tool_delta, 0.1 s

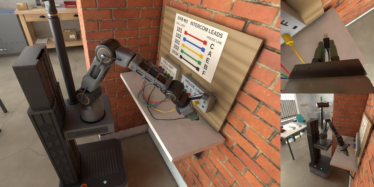R 289 566 596, 63 78 -2, -3 0 -100, 17. Base. Camera 679, 3 59 80, 100 -5 0

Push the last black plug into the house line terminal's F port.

R505465499520500476483 B500500500
